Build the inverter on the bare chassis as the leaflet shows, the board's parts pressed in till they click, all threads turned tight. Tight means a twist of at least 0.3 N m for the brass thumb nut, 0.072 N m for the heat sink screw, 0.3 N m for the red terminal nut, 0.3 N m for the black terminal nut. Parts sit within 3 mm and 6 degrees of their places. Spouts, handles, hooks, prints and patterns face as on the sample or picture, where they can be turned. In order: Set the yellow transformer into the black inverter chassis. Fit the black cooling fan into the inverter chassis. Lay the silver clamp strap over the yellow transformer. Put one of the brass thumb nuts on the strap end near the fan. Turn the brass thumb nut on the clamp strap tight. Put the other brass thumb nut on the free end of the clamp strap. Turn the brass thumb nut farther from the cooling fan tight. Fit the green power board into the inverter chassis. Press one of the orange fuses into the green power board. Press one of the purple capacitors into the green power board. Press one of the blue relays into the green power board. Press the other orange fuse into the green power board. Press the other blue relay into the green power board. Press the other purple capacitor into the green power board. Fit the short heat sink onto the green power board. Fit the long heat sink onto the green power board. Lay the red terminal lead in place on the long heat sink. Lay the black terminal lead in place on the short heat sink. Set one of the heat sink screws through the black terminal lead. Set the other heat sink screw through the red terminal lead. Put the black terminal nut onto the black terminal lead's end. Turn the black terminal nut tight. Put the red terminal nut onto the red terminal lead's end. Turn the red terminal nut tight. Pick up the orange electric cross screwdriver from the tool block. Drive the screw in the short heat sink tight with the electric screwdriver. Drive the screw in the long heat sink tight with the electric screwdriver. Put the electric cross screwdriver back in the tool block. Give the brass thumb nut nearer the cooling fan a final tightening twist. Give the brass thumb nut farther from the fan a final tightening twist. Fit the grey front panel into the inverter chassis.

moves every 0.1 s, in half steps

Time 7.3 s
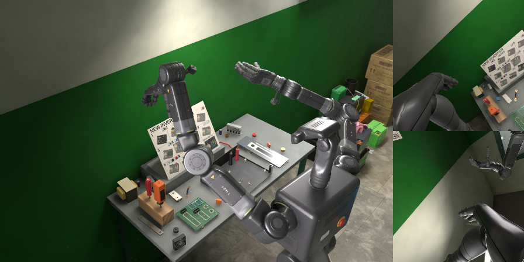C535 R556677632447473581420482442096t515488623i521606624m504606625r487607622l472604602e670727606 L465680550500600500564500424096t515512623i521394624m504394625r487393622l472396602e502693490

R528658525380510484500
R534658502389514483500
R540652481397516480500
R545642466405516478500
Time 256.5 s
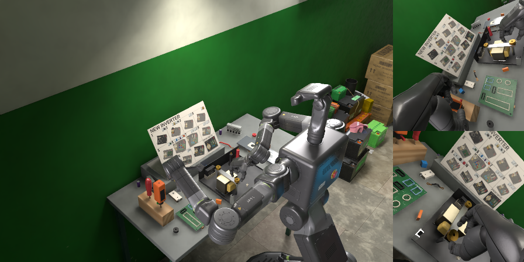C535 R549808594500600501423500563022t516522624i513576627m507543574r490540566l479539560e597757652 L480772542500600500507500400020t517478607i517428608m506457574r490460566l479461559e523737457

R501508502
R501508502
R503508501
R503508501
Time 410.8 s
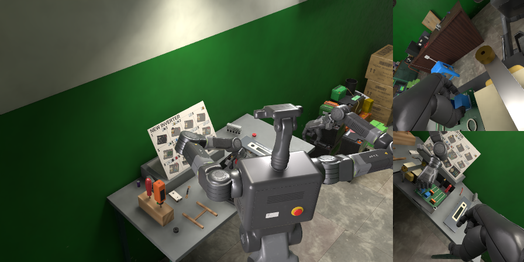C535 R642773624500600501416500555022t515521624i515573626m507543574r490540566l479540559e708738552 L569826613508599514411501547009t514467622i515431625m507455562r490457556l478458551e488746582

Lt507461480i509547476
hold
hold
L490526499
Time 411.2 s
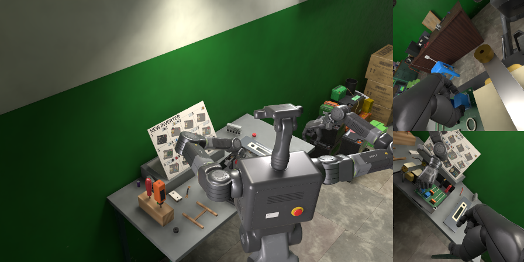C535 R642773624500600501416500555022t515521624i515573626m507543574r490540566l479540559e708738552 L569827613508599514412501547008t514465622i515429625m507455562r490457556l478458551e487746582

L488530500
hold
L493524500
hold
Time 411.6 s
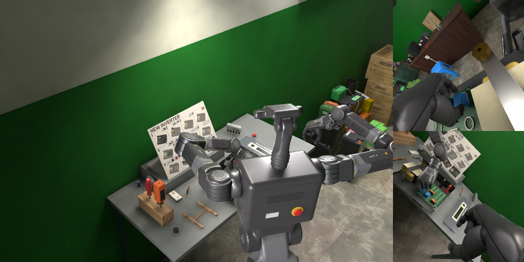C535 R642773624500600501416500555022t515521624i515573626m507543574r490540566l479540559e708738552 L568828613509599513412501547007t513463621i514427625m507455562r490457556l478458551e487747581

hold
L494514499t503481492i504528492
L494508499t500501500i500501500
L493506500i500499500
Lt500501500i500498500
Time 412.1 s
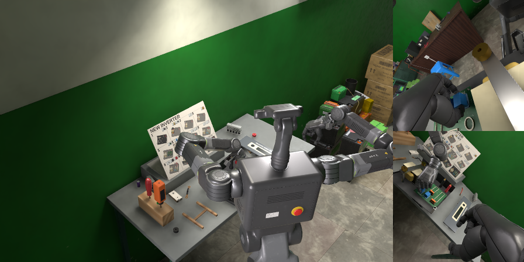C535 R643773624500600500416500555022t515521624i515573626m507543574r490540566l479540559e708738552 L568828613508599513412501547010t513465622i514425625m507455562r490457556l478458551e487747581

Lt500501500i500499500
Lt500502500i500499500
Li501499500
L499494498
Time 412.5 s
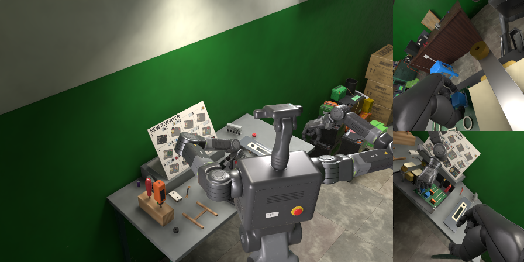C535 R642773624500600500416500555022t515521624i515573626m507543574r490540566l479540559e708738552 L568829613507599513412500547013t513467622i514423625m507455562r490457556l478458551e487747581

L498474497e498476501
L496452493500496500500e489458498
L490444485497482499500t501507501i500501500m500501504r500501504l500501503e475448490
L484448472496470500500t501508502i500502500m500501505r500502504
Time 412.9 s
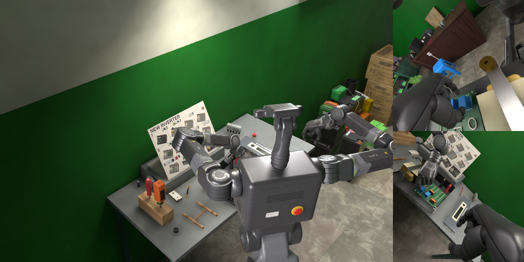C535 R642773625500600500416500555022t515521624i515573626m507543574r490540566l479540559e708738552 L566819611506599512408501539016t513470622i515423625m507456565r490458558l478459552e484740581

L482448464496464500500t502509502i500503500m500501507r500501503
L482450464496464500500i500503500m499500506r500503504l501502503
L478454466494464502500t501504501i500503500m499500506l501502503
L475458468494464502500r500502503l501501503e483422473
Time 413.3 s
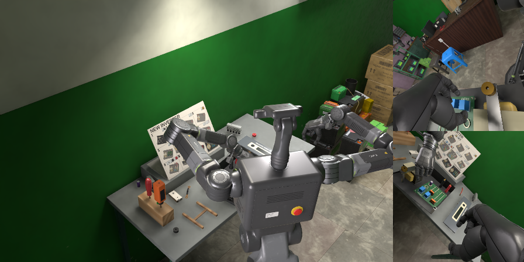C535 R642773624500600500416500555022t515521624i515573626m507543574r490540566l479540559e708738552 L562809604502599510401501513021t515478624i515426625m506456572r490461563l479461556e477725576

L466462469494464499500m500500502r500500502e484422468
L456468471494464499500m500500501l500500502
L442474473493464500500i500501500m500500501r500499501
L431480473494464499500r500499501l500500502
